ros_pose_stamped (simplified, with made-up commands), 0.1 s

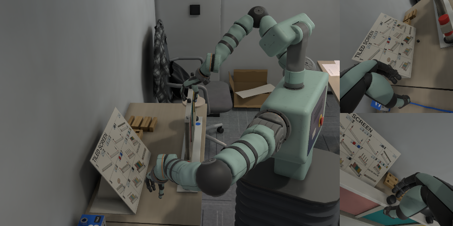R 461 -105 334, 0 1 -100, 99 12 0, 32, tips 13 19 105, 19 64 106, 4 63 106. L 361 356 202, 0 0 -100, -92 38 0, 35, tips 12 -15 105, 20 -63 105, 6 -64 105. Base. Camera -264 1268 1146, 45 -74 -49, -87 -50 -4
right_pose: {position: {x: 0.4615, y: -0.1049, z: 0.3341}, orientation: {x: -0.664, y: -0.748, z: -0.002, w: 0.002}}
right_gripper: {position: 0.0322}
right_thumb: {thumb_x: 0.0125, thumb_y: 0.0187, thumb_z: 0.1051}
right_index: {index_x: 0.0186, index_y: 0.0643, index_z: 0.1060}
right_middle: {middle_x: 0.0042, middle_y: 0.0627, middle_z: 0.1060}
left_pose: {position: {x: 0.3614, y: 0.3556, z: 0.2016}, orientation: {x: 0.555, y: -0.832, z: 0.000, w: 0.002}}
left_gripper: {position: 0.0354}
left_thumb: {thumb_x: 0.0125, thumb_y: -0.0152, thumb_z: 0.1047}
left_index: {index_x: 0.0198, index_y: -0.0628, index_z: 0.1054}
left_middle: {middle_x: 0.0056, middle_y: -0.0638, middle_z: 0.1053}
base: {forward: 0.0000, left: 0.0000, turn_left: 0.000}

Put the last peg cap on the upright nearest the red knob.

right_pose: {position: {x: 0.4612, y: -0.1049, z: 0.3344}, orientation: {x: -0.664, y: -0.748, z: -0.001, w: 0.002}}
right_gripper: {position: 0.0350}
right_thumb: {thumb_x: 0.0126, thumb_y: 0.0157, thumb_z: 0.1041}
right_index: {index_x: 0.0200, index_y: 0.0631, index_z: 0.1055}
right_middle: {middle_x: 0.0047, middle_y: 0.0632, middle_z: 0.1057}
left_pose: {position: {x: 0.3614, y: 0.3557, z: 0.2016}, orientation: {x: 0.555, y: -0.832, z: 0.000, w: 0.002}}
left_gripper: {position: 0.0314}
left_thumb: {thumb_x: 0.0125, thumb_y: -0.0174, thumb_z: 0.1048}
left_index: {index_x: 0.0198, index_y: -0.0609, index_z: 0.1055}
left_middle: {middle_x: 0.0056, middle_y: -0.0613, middle_z: 0.1053}
base: {forward: 0.0001, left: 0.0001, turn_left: 0.000}
